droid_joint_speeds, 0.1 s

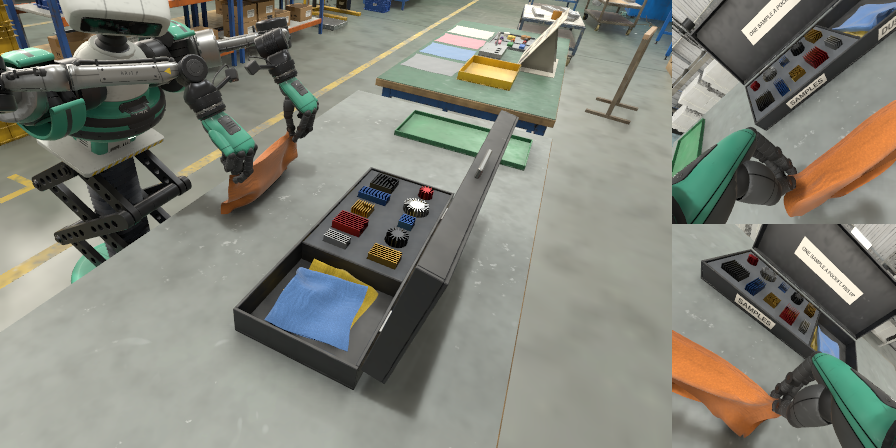R joints 142 44 -110 107 88 -72 63, 568 -122 115, -11 0 -99, 99 0 -11, 0, tips 16 40 125, 25 51 126, 6 49 125, -10 43 56, -22 42 51. L joints 124 45 -89 106 78 -85 62, 568 118 115, -12 1 -99, -99 0 12, 0, tips 16 -40 125, 24 -51 126, 6 -47 125, -10 -43 56, -22 -41 51. Torso joints 119. Base. Camera 1073 -747 588, -31 74 -60, 89 45 8

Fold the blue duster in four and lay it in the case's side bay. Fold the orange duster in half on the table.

[-0.26, -0.22, 0.00, -0.50, 0.13, 0.03, -0.30, 1.00, 0.000, 0.000, 0.000, 0.000, 0.000, 0.000, 0.000, 0.000, 0.000, 0.000, 0.000, 0.000, 0.000, 0.000, 0.000, -0.15, -0.25, -0.06, -0.51, 0.02, 0.04, -0.27, 1.00, 0.000, 0.000, 0.000, 0.000, 0.000, 0.000, 0.000, 0.000, 0.000, 0.000, 0.000, 0.000, 0.000, 0.000, 0.000, -0.001, 0.000, 0.000, 0.00]
